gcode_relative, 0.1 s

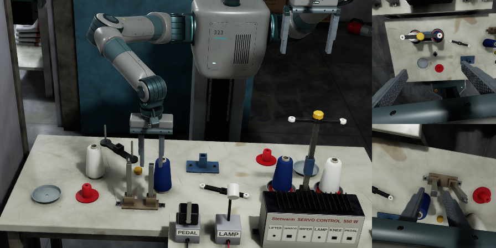R 709 -339 173, 0 0 -100, -8 -100 0, 46. L 657 122 538, 0 0 -100, 0 -100 0, 128. Base. Camera 2170 -398 1169, -86 10 -50, 9 100 4

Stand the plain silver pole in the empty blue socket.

T1 G91 G1 X0.8 Y-0.2 Z-8.6
